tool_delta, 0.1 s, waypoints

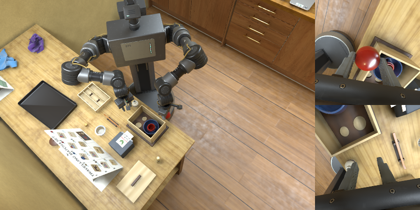R -261 1299 672, 0 100 -1, -79 0 -61, 42. L -10 1304 619, 0 100 0, -46 0 -89, 53. Base. Camera 1453, -4 88 47, 100 5 0

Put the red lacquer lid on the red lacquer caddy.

R460519509500500504500 L465548498500500515497 B501500500
